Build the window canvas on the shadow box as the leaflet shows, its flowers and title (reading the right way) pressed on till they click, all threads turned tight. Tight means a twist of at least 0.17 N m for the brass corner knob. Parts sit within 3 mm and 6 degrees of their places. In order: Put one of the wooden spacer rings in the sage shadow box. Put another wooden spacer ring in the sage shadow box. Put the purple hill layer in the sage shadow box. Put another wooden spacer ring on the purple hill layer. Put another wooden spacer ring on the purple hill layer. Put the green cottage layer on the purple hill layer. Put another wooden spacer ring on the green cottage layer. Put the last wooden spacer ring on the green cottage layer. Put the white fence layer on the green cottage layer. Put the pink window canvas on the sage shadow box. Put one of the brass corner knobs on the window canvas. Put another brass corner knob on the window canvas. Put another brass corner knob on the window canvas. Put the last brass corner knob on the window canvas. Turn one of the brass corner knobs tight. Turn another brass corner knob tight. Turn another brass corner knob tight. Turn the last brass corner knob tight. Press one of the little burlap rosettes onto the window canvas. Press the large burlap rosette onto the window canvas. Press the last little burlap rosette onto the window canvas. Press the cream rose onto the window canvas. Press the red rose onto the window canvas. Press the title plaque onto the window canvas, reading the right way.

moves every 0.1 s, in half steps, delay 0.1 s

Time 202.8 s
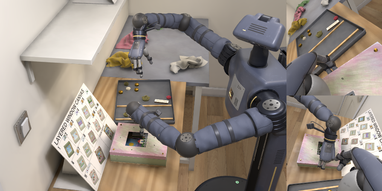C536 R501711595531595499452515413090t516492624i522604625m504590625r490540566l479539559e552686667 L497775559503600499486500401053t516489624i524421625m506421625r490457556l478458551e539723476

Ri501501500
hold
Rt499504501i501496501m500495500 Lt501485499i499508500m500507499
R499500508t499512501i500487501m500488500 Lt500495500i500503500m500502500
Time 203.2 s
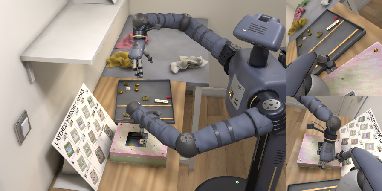C536 R501711595531595499452515413096t516488623i523605624m506606625r490540566l479539559e552686667 L497775559503600499486500401053t516489624i524421625m506421625r490457556l478458551e539723476

R497506520502498502500i500487500m500488500 Lt500501500i500499500m500499500
R491534541502498506500t500513500i500490499m500488500 Lt500502500i500498500m500498500
R487562561499496510500t500512500i500490500m500488500 Lt500503500i500497500m500497500
R486582577499496510500t500513500i500487500m500488500 Lt500504500i500496500m500496500
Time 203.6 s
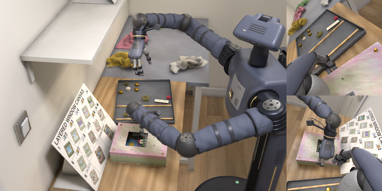C536 R500714599529596500453515413076t515501624i524591625m506593625r490540566l479539559e554688668 L497775559503600499486500401057t515492624i524419625m506419625r490457556l478458551e539722476

R484590583501496512500t500513500i500487500m500488500 L500500500t500509500i500488500m500489500r500502504l501502503
R482592583501496512500t500511500i500488500m500488500e542530529 Lt500506500i500490500r500501504l500501503
R482592583499496512500t500510500i500495500m500489500e538526525 Lr500502507l501502506e498494500
R484590583499496512500t500502500i500495500m500495500e535524521 Lr500500504l500501503
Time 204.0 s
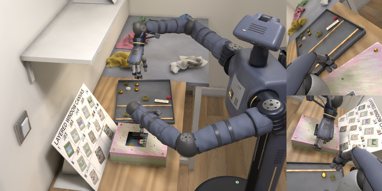C536 R496733616522598501455511412045t515516624i524575625m506577625r490540566l479539559e563695675 L497775559503600499486499401075t515499625i524409626m506410625r490458559l478459553e539722476

R484592585501496512500t500502500m500497500 Lm500499500r500500504l501502503
R482592585501496512500t500499500i500499500 Lr500500502l501501503
R482592585499496512500t501510498i500496499m500495498r500500499l500501499 Lr500500502
R484592583499496512500t500503500i500499500m500499500r499500500l500500501 L500496500r500500502
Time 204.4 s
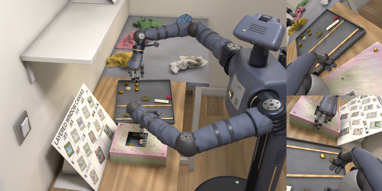C536 R492753634513599501457507410036t515520624i524571625m506571625r490540566l479539559e569701679 L497775559503600499486499401077t515499624i524408626m506407625r490459564l479461557e539722476

R484590583501496512500t501509498i500496499m500496499r500500499l500501500 L500490500r500501501
R484588581501496512500t500498501i500501501m500502501r500500501l500500501 L500482500r500501501l500500501
R484582575499496512500 L502476496500498500500
R488566559499496510500t499496501 L503464482498494498500
